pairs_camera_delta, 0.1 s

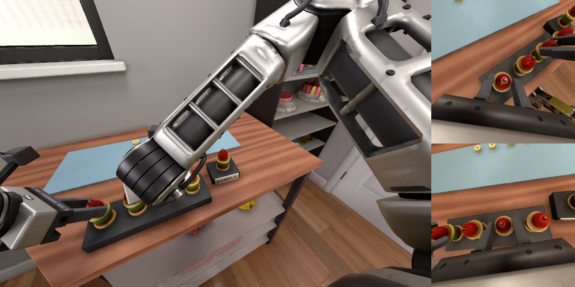R -132 102 361, -29 33 90, 88 -29 38, 37. L -269 139 312, 24 32 92, 92 23 -32, 38. Base. Camera 387, 0 -81 -59

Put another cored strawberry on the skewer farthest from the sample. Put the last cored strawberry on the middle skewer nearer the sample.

R: position x=+0 y=-6 z=-5 rotation rx=+0.0 ry=+0.0 rz=+0.0 grip=+6 | L: position x=+0 y=-4 z=-3 rotation rx=+0.0 ry=+0.0 rz=+0.1 | base forward=+0 left=+0 turn_left=+0.0
